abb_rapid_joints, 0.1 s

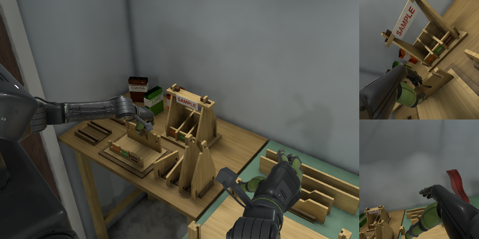R joints 24 58 1 129 -114 53 -117, 475 -209 446, 36 76 -55, 92 -18 35, 96, tips 15 -12 123, 21 106 124, 4 106 125, -13 107 122, -28 104 102. L joints 49 52 -61 71 30 -54 41, 586 465 81, -3 26 -96, -97 -25 -4, 18, tips 15 -30 125, 24 -64 126, 6 -62 125, -10 -41 60, -22 -39 54. Torso joints 470. Base. Camera 5 -589 1027, 47 65 -60, 79 -61 -4
T_ROB_R: MoveAbsJ [24.4,57.9,0.6,129.0,-113.6,53.5,-116.6], vmax, fine, tool0;
T_ROB_R: g_MoveTo 96.0;
T_ROB_R: Set_thumb [14.9,-11.9,123.1];
T_ROB_R: Set_index [21.1,105.6,124.2];
T_ROB_R: Set_middle [3.9,106.2,125.3];
T_ROB_R: Set_ring [-12.6,106.7,121.6];
T_ROB_R: Set_little [-28.1,104.4,102.2];
T_ROB_L: MoveAbsJ [48.9,51.9,-60.6,71.4,30.4,-53.9,41.5], vmax, fine, tool0;
T_ROB_L: g_MoveTo 17.7;
T_ROB_L: Set_thumb [14.5,-30.2,124.5];
T_ROB_L: Set_index [24.0,-63.5,126.0];
T_ROB_L: Set_middle [5.8,-62.3,125.3];
T_ROB_L: Set_ring [-10.1,-40.6,60.3];
T_ROB_L: Set_little [-21.6,-39.2,54.2];
Set_torso [469.8];
Set_base [0.0,0.0,0.0];

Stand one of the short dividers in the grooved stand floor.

T_ROB_L: MoveAbsJ [48.9,51.9,-60.6,71.5,30.3,-53.9,41.5], vmax, fine, tool0;
T_ROB_L: g_MoveTo 16.8;
T_ROB_L: Set_thumb [14.5,-31.2,124.5];
T_ROB_L: Set_index [24.0,-62.6,125.0];
T_ROB_L: Set_middle [5.8,-62.4,125.4];
T_ROB_L: Set_ring [-10.1,-40.2,65.5];
T_ROB_L: Set_little [-21.1,-39.7,56.9];
